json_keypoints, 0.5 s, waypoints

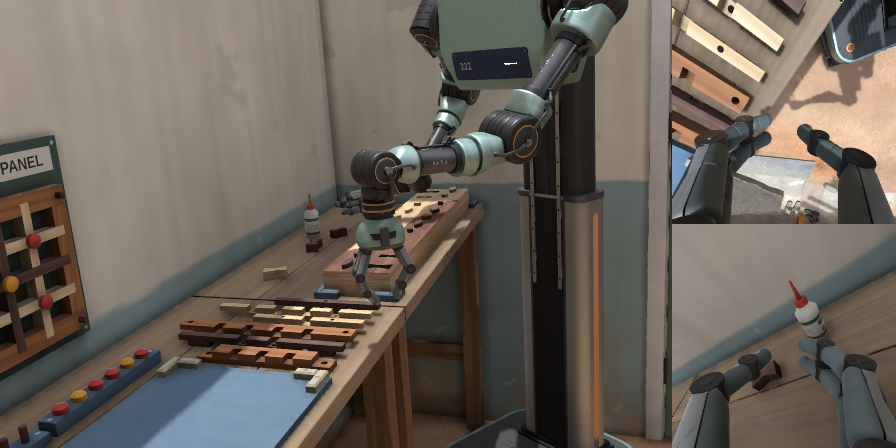R 214 -513 105, 64 -70 -32, -74 -46 -48, 28, tips 0 -23 144, 12 23 146, -12 23 146. L 587 148 96, 1 0 -100, -91 42 0, 27, tips 0 23 145, 12 -21 146, -12 -21 147. Base. Camera 1334 1134 534, -54 -81 -23, -82 57 -9
{"right": {"points": [137.2, -429.8, 143.2, 232.3, -502.2, 116.6, 196.3, -524.6, 93.1], "thumb": [0.0, -22.6, 144.2], "index": [11.5, 22.9, 145.6], "middle": [-11.5, 23.1, 145.8]}, "left": {"points": [586.2, 148.0, 215.8, 565.3, 158.5, 95.8, 608.3, 138.4, 95.9], "thumb": [0.0, 23.3, 145.4], "index": [11.5, -21.3, 146.3], "middle": [-11.5, -21.3, 146.9]}, "base": [0.0, 0.0, 0.000]}

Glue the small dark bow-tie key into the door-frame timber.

{"right": {"points": [220.3, -418.1, 166.0, 283.3, -513.9, 122.2, 245.2, -509.2, 87.6], "thumb": [0.0, -24.5, 144.9], "index": [11.5, 23.8, 146.3], "middle": [-11.5, 24.1, 146.5]}, "left": {"points": [585.4, 147.7, 216.2, 564.3, 158.4, 96.2, 607.6, 138.2, 96.3], "thumb": [0.0, 23.8, 146.1], "index": [11.5, -21.4, 146.3], "middle": [-11.5, -21.4, 146.8]}, "base": [-0.1, 0.4, 0.000]}
